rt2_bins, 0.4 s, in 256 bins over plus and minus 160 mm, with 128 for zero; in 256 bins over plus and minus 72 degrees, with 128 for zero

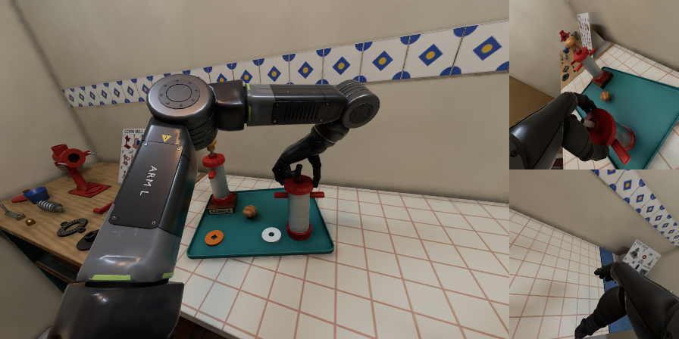R 527 -220 1140, 0 0 -100, 100 0 0, 96, tips 15 -12 123, 21 106 124, 4 106 125, -13 107 122, -28 104 102. L 497 316 1037, 0 1 -100, 39 -92 0, 68, tips 15 -5 124, 24 -87 125, 6 -88 125, -10 -40 63, -21 -39 57. Head 47 21. Camera 137 67 1303, 58 68 -45, 72 -69 -11

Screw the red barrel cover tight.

0 128 128 128 128 128 128 0 128 128 128 128 128 128 128 128 128 128 128 128 128 128 128 127 127 125 128 128 59 114 128 126 127 128 130 128 128 130 128 128 127 125 128 127 125 128 128
